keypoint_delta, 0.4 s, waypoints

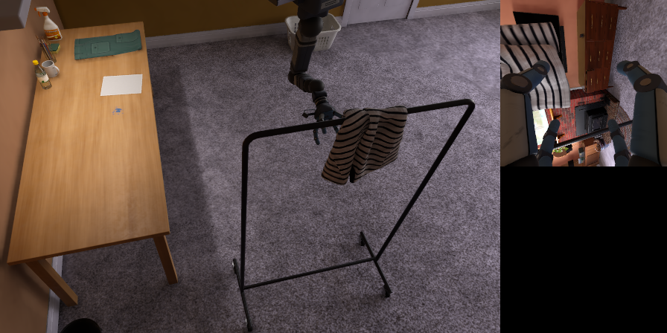R 393 1211 1181, 23 30 -92, 64 67 38, 135, tips 0 -76 147, 75 0 147, 0 75 147, -75 0 147. Base. Camera 1649, 2 77 63, 100 -2 0

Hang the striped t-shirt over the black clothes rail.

R486537553491490495510510506t500491500i511500500m500511500r489500500 B500500500
